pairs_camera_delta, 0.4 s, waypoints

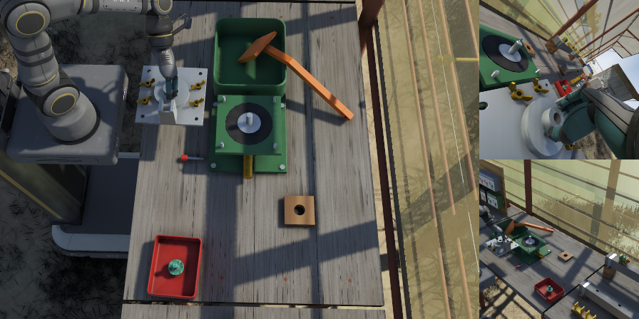R -180 -189 1219, -10 51 85, 24 84 -48, 30, tips 13 20 104, 17 63 106, 3 62 105. Base. Camera 1224, 0 -39 -92

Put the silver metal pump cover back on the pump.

position x=+72 y=-2 z=-60 rotation rx=+0.7 ry=+1.8 rz=-0.5 grip=-14 thumb thumb_x=+2 thumb_y=+32 thumb_z=-13 index index_x=-1 index_y=-24 index_z=-7 middle middle_x=+1 middle_y=-9 middle_z=-3 | base forward=-1 left=-1 turn_left=+0.1
